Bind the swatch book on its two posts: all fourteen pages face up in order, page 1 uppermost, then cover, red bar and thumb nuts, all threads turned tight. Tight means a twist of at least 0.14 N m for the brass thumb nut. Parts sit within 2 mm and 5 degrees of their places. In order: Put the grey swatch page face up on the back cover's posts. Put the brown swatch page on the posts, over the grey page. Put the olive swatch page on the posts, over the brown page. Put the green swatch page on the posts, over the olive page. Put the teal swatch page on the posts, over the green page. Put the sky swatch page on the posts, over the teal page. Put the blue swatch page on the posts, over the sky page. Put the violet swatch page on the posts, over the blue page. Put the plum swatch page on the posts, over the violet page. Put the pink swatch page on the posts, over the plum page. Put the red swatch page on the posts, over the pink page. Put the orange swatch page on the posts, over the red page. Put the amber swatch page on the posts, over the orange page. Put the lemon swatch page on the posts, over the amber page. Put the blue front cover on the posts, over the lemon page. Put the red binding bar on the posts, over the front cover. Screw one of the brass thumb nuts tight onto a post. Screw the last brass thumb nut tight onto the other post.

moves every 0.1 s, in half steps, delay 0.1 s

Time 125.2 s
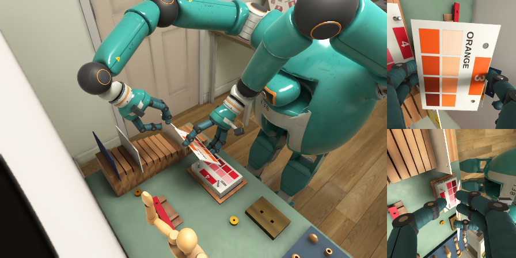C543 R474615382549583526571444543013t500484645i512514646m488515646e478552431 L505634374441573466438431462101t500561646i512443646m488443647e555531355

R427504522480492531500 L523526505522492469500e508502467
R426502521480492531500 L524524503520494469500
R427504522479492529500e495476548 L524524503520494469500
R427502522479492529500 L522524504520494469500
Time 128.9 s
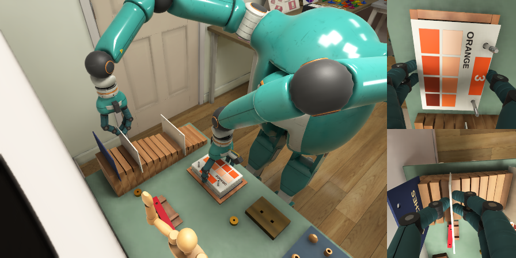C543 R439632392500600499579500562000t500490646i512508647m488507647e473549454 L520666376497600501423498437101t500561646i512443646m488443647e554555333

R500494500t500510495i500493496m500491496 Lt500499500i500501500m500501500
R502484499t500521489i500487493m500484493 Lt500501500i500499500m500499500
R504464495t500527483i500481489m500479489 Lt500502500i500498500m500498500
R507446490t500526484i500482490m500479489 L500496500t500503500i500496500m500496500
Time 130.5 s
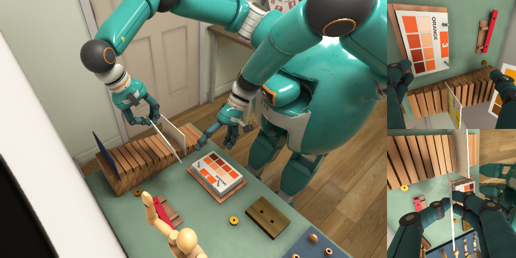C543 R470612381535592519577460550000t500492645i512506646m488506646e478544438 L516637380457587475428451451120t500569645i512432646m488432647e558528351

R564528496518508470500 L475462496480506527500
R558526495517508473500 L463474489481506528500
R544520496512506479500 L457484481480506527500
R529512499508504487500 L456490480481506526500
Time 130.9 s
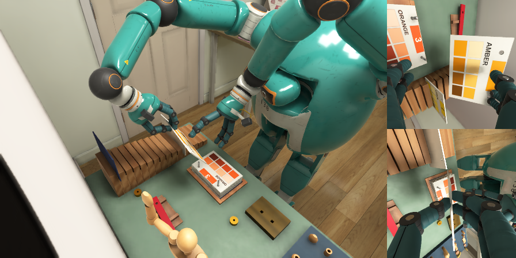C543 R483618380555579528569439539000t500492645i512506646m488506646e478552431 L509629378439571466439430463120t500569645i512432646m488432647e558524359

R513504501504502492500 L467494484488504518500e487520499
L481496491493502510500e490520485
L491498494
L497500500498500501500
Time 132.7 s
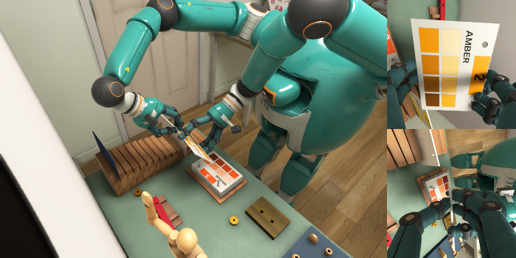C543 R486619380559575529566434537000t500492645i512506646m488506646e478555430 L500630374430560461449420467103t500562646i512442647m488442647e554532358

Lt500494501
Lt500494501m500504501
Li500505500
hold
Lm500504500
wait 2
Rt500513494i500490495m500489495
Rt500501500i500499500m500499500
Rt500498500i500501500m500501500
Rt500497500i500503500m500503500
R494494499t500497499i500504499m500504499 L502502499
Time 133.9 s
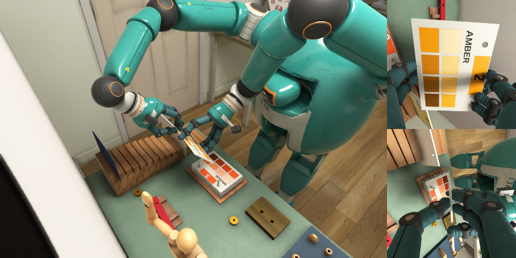C543 R486619380559575529566434537001t500490645i512508646m488508647e478555430 L500630374430560461449420467101t500561646i512443646m488442647e554532358

R487488502500500503500t500495500i500506500m500508500 L506506498502500499500
R478484511496498505500t500495500m500506500e500480510 L513512498505498494500
R473486524493498510500t500497501i500504501 L520518498510498486500
R477498543488496518500 L523522498514496478500e508496477
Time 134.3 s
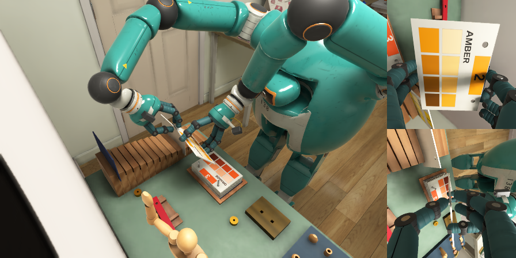C543 R483616381557577529567436538010t500486645i512512646m488513647e478553431 L502631374432562462448422466101t500561646i512443646m488442647e554532357

R481510560484494526500 L523522501517494473500e511492475
R483520569482492530500 L522522504520494469500e512494469
R487524571480492531500t500499500i500501500 L524524503521496468500e511500467
R487522571480492531500 L523524501521496468500
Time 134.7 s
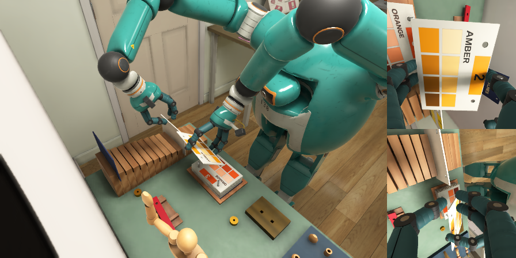C543 R478619394539590520576456548013t500484646i512514646m488515647e475542453 L508637374449581470434441454101t500561646i512443646m488442647e556531349

R487522571482492530500 L524524503521494468500
R488522570482492530500 L522524504520494469500
R488522570480492531500 L522524504520494469500
R490526561483492527500 L523524501521496468500
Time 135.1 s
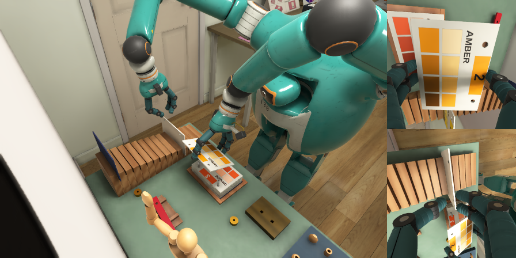C543 R475624410515598508580483557014t500484646i512515646m488515647e478539476 L513643375471594482425466444101t500561646i512443646m488442647e557535341

R492532550486492522500 L523524501521496468500
R496540532492496513500 L521528502519496472500
R497544517496498505500 L518532502514496475500
R499536506500500503500 L512536499510496483500
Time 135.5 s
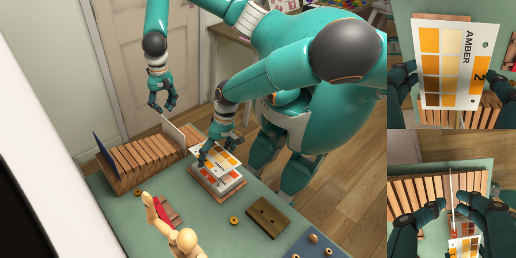C543 R473632419501600499579499561014t500484646i512515646m488515647e479542486 L519649376494600495422492438101t500561646i512443646m488442647e557544333

R500522500 L506538501506498491500
R500510500 L503532500
L500522500
L500510500
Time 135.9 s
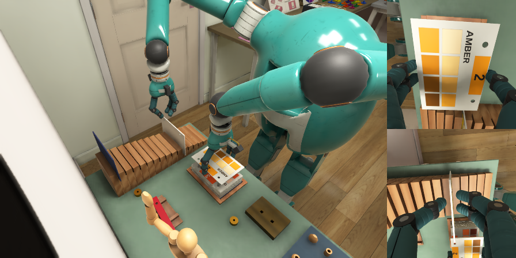C543 R473637419500600499579500561014t500484646i512515646m488515647e478543485 L520656376500600499423499437101t500561646i512443646m488442647e555550332

hold
L500500500
hold
R500502500
R500508500 L500502500501500502500
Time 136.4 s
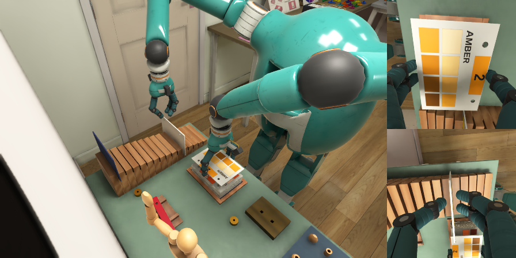C543 R473637419500600499579500561014t500484646i512515646m488515647e478543485 L520657376500600499423499437101t500561646i512443646m488442647e555551332

R500516500 L500506500
R500520500 L502510499500500503500e496498505
R502522499e496502488 L502512499e496500505
R502520499e496500488 L500512500e497506502
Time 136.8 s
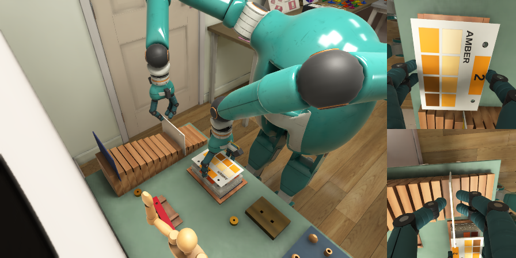C543 R473640419500600500579500561014t500484646i512515646m488515647e478544484 L520659376498600499423498437101t500561646i512443646m488442647e555551333

R499512498e498500494 L500510500e497506502
L500512500e497506502
L500508500
hold
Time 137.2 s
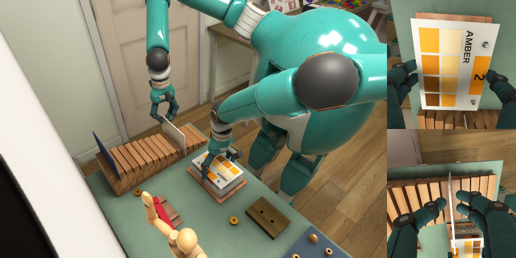C543 R472642419500600500579500561014t500484646i512515646m488515647e477544482 L520661376498600499422498437101t500561646i512443646m488442647e554552333

L500502500
hold
hold
Rt500505500i500496500m500496500
Ri500495500m500495500 L500502500
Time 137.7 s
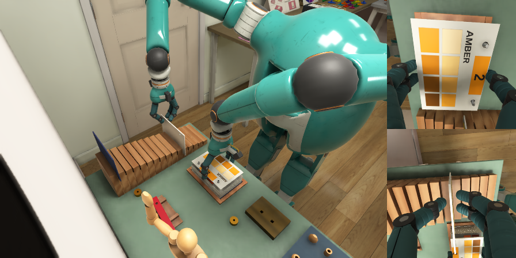C543 R473643419500600500579500561014t500484646i512515646m488515647e477544482 L520662376498600499422498437101t500561646i512443646m488442647e554552333

Rt500505500m500495500 L500510500
Rt500505500i500495500m500495500 L500518500
Rt500505500i500495500m500495500 L501518502
Rt500505500i500495500m500495500 L500514500
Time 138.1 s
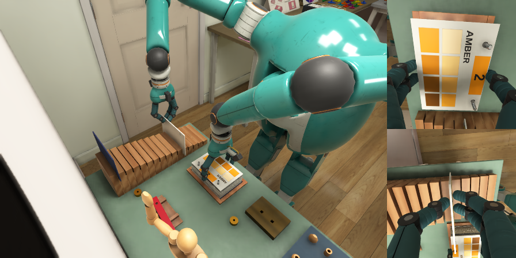C543 R473643419500600500579500561001t500490646i512509647m488509647e477544482 L520665376498600499423498437101t500561646i512443646m488442647e553554334

Rt500501500i500498500m500499500 L500508500
Rt500510495i500493497m500492496 L500504500
Rt500520488i500486492m500485491
Rt500527483i500480489m500479488
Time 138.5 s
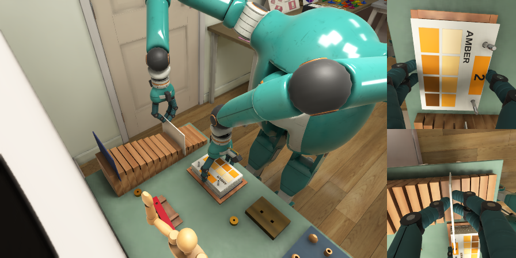C543 R473643419500600500579500561000t500492645i512507646m488507646e477544482 L520666376498600499423498437101t500561646i512443646m488442647e553555334

Rt500525484m500480489 Lt500496501i500504501
R500492500 Lt500499500i500501500m500501500
R502482499 Lt500501500i500499500m500499500
R502462496 Lt500502500i500498500m500498500
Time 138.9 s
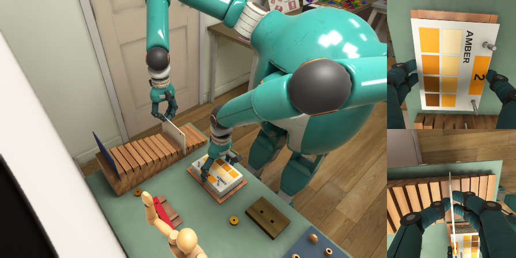C543 R473641419500600499579500561000t500493645i512507646m488507646e477544483 L520666376498600499422498437103t500562646i512442646m488442646e553555334

R504442495 Lt500503500i500496500m500496500
R507422490 Lt500504500i500495500m500495500
R510410486 L500498500t500506500i500491500m500492500
R509414479502500496500e514468495 L500488500m500493500
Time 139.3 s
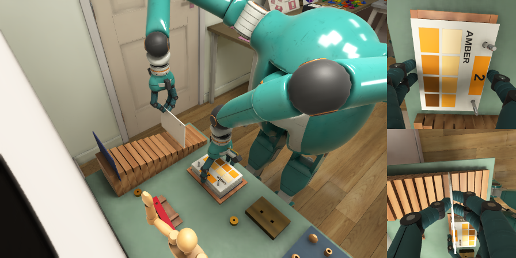C543 R474625417500600499579500561000t500493645i512507646m488507646e480539487 L520666376498600499422498437113t500567646i512437646m488437647e553555334

R506430474507502490500 L498476501500500503500
R503458466512506482500 L497460502494502509500
R498484460516508474500 L496450505489504515500
R493500456518508470500 L494444509485504520500
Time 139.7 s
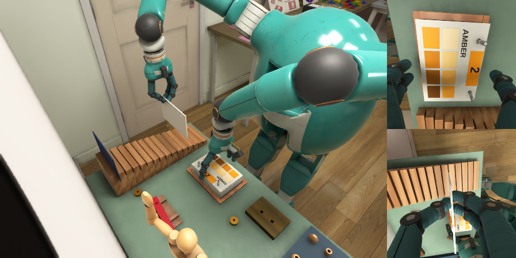C543 R475615411510599505580489558000t500493645i512507646m488507646e481535481 L520659376494600496422492438121t500569646i512432646m488432647e554551335

R494508453518508467500 L493442510481506526500
R495510455518508467500 L493442510481506528500
R495508455517508468500 L493442510481506528500
R492508454518508470500 L493444510481506528500
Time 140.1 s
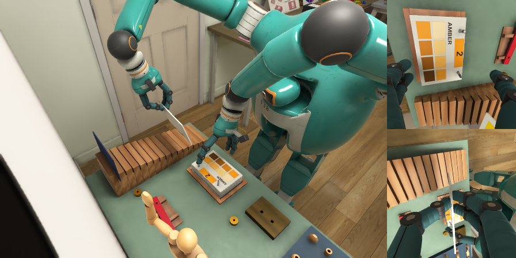C543 R475616402535592517577461550000t500493645i512507646m488507646e476539461 L517646378474595484423469444121t500570646i512431646m488432647e556536343

R494508453518508470500 L491444509479506529500e512452551
R504510450516508471500 L489446505479506529500e514458551
R516510450513506476500 L485450506480506527500
R538510446510504486500 L476462497480506527500
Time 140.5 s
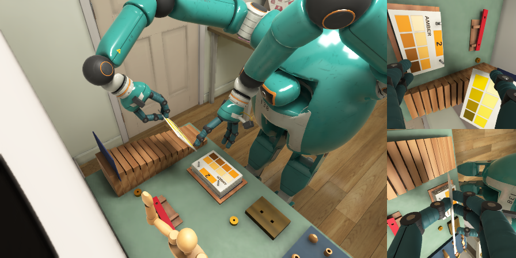C543 R476617390557578526567437539000t500493644i512507646m488507646e475552438 L514633380451582471431443455121t500570646i512431646m488432647e559525356

R552508446504502495500 L465474488481508528500
R549508458 L457484481481506528500
R533506474 L457490481483506524500
R515502487 L467494484487504519500e485524496
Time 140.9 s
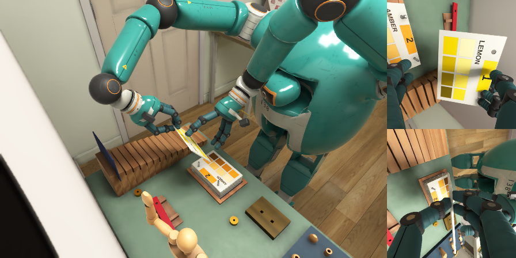C543 R485619381559576527566435537000t500493644i512507646m488507646e477554431 L506628377436567464442426466121t500570646i512432646m488432647e558525360

R505500497 L479498491492502513500e487524485
hold
hold
hold
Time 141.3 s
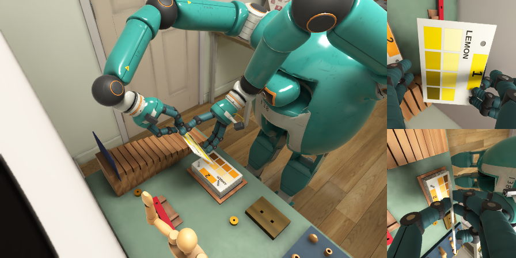C543 R486619380559576527566435538000t500493644i512507646m488507646e477553431 L502627375430560462447420471121t500570646i512432646m488432647e555529359

L500500500
L499502498t500495500i500505500m500504500
L493508493496502501500t500494500i500506500m500505500
L485512489493502500500i500506500m500505500
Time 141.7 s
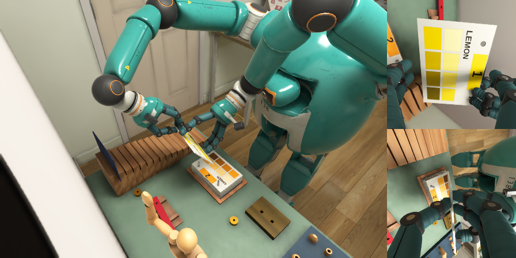C543 R486619380559576527566435538000t500493644i512507646m488507646e477553431 L502628375430560461447420472113t500566646i512435646m488435647e555530359

L487508492494502499500i500506500m500505500
L496504498t500498500i500506500m500505500
Li500506500m500505500
Lt500497500i500506500m500505500
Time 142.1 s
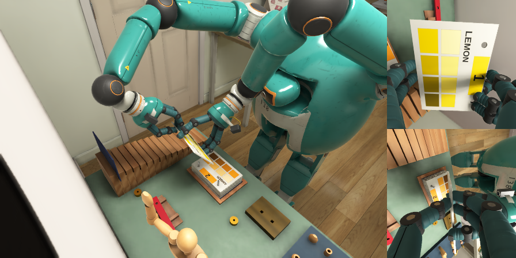C543 R486619380559576527566435538000t500493644i512507646m488507646e477553431 L500629374430559460447419475104t500562646i512442646m488441647e554531360

Rt500523486i500480489m500479489 Lt500497500i500501501m500505500
Lt500501500m500505500
Lt500498501i500504501m500502501
Lt500495501i500507501m500504501
Li500506500m500503501
Lt500494500m500504500
Rt500518490i500485492m500484492 Li500505500
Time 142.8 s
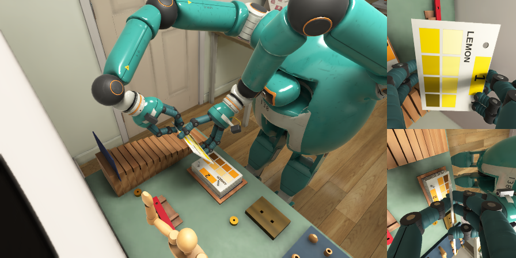C543 R486619380559576527566435538000t500493645i512507646m488507646e477553431 L500629374430559460447419475101t500562646i512444647m488443647e554531360

R500500500502500499500t500506497i500495498m500494498
Rt500499500i500501500m500501500 Lt500495501
R500502500500500500500t500498500i500502500m500502500
R500500500t500497500i500503500m500503500
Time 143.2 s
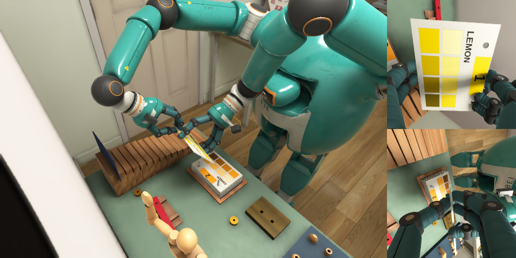C543 R486619380560575527566435537001t500491645i512508646m488509646e478554430 L500629373430559460447419474101t500561645i512444646m488443646e554531360

R494494499t500496500i500504500m500504500e505492497 L503502500
R484486499498500501500t500494500i500506500m500505500 L506506498502500499500
R463480499496498505500 L515514497506498491500
R442476502494498512500m500503500 L520520498511496485500
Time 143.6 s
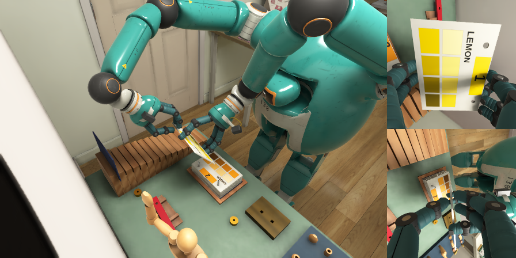C543 R482616380558577527567436538011t500486645i512513646m488513646e478553430 L502631373432562461445421473101t500562646i512444646m488443646e554532358

R424480500490496520500 L523522501515494480500e507496473
R411490499484492526500 L524524503519494472500e512490472
R404494500482492530500 L522524504522492469500
R400496500482492533500 L522524504522492469500
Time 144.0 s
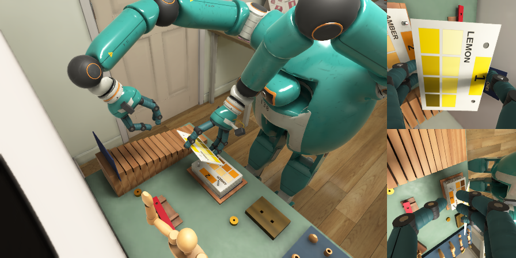C543 R466614380545587521574450546013t500484645i512515646m488515646e479551430 L507636374444576467434435462101t500562646i512444646m488443646e555531354

R401494499482492533500 L522524504522492469500
R401496499482492533500 L522524504522492469500e507508468
R401498499483492532500 L522524504522492469500
R402498501483490532500 L522524504522492469500
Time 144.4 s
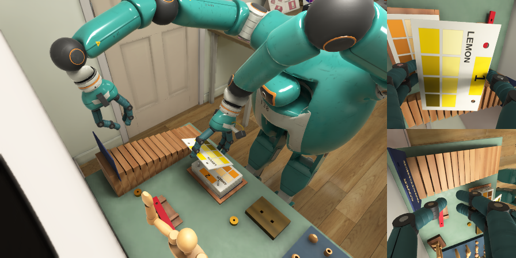C543 R441613380519598509580479556013t500484645i512515646m488515646e478551431 L513642375468593479424462447101t500562646i512444646m488443646e557533344

R414506500484492529500 L524526503522492469500
R428514499486494522500 L523526501521492471500
R456528500490496514500 L521528502519494472500
R480538499496498508500 L518532504517494476500
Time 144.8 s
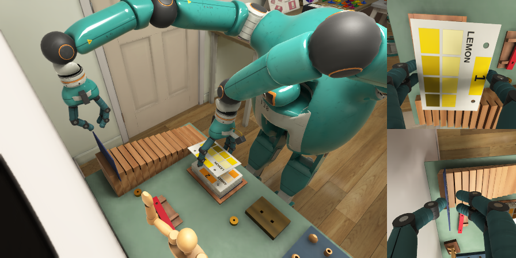C543 R425616380502600500579498561013t500484645i512515646m488515646e477554432 L518648376491599493422489439101t500562646i512444646m488443646e557541335

R493532500 L511538502513496484500
R500522500 L506540501506498491500
R500510500 L504532499
L502520499500500500500
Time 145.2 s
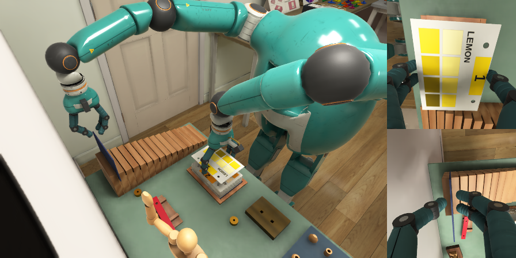C543 R424621380501600500579499562013t500484645i512515646m488515646e476556433 L520655376499600499422499437101t500562646i512444646m488443646e556548332

R500500500 L500510500
L500504500
hold
hold
R500506500 L500504500501500502500
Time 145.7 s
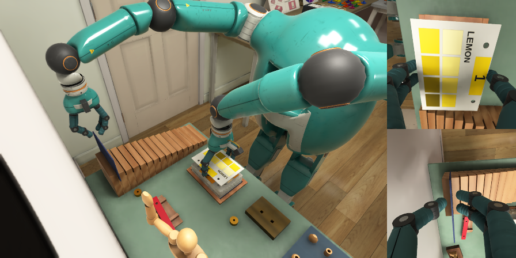C543 R424621380501600500579500562013t500484645i512515646m488515646e476556433 L520657376499600499422499437101t500562646i512444646m488443646e555550332

R502512499 L500506500502500503500
R502518499 L502510499
R500518500 L500512500500500503500
R500520500498500501500 L501512502
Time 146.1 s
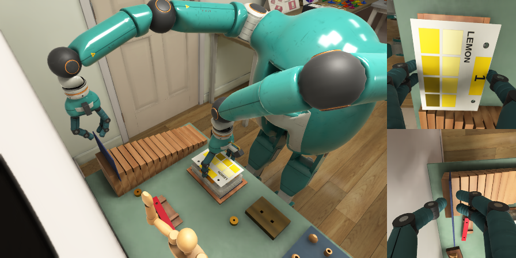C543 R424625380501600500579499562013t500484645i512515646m488515646e476558433 L520660376497600500422498437101t500562646i512444646m488443646e555551332

R500516500 L501512502
R501512502500500500500 L500510500
R500508500 L499508498e498500504
hold
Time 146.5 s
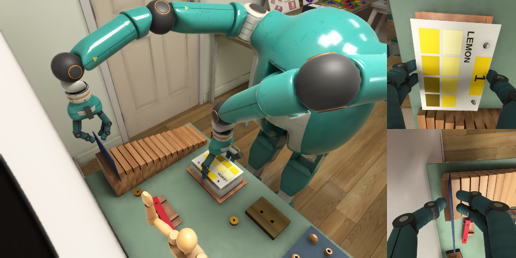C543 R424627380500600499579500562013t500484645i512515646m488515646e475558433 L520662376497600500422497437101t500562646i512444646m488443646e555552333

R500502500
hold
hold
Rt500503500i500497500m500496500 L500508500
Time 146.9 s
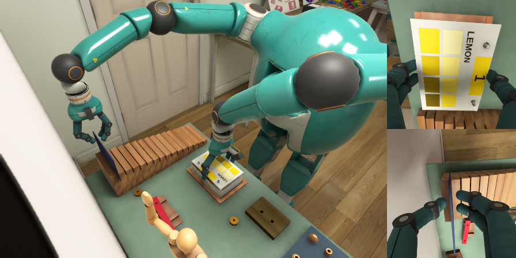C543 R424628380501600499579500562013t500484645i512515646m488515646e475559433 L520662376497600500422497437101t500562646i512444646m488443646e554552333

Rt500504500i500496500m500495500 L500514500
L500516500
Rt500504500i500496500m500495500 L500514500
Rt500504500i500496500m500495500 L500510500
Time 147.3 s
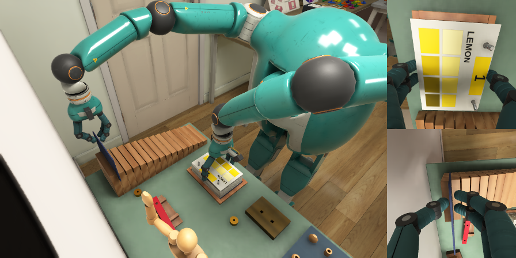C543 R424628380500600499579500562006t500488645i512512646m488510646e475559433 L520665376497600500422497437101t500562646i512444646m488443646e554554333

Ri500496500m500495500
Rt500504500i500496500m500495500
Rt500499500i500496500m500500499
Rt500505498i500497499m500495498 Lt500496501i500504501m500503501
R500494500t500515492i500490495m500487494 Lt500499500i500501500m500501500
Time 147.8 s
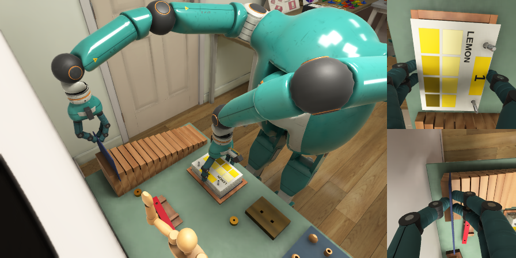C543 R424628380500600499579500562000t500490645i512507647m488507647e475559433 L520665376497600500422497437101t500562646i512444646m488443646e554554334

R500484497t500525486i500483491m500480490 Lt500501500i500499500m500499500
R506468491t500525485i500482490m500479489 L500500500t500502500i500498500m500498500
R518458480 L500496500t500503500i500497500m500496500
R534454466502500499500e517470478 L500486500t500504500i500495500m500495500
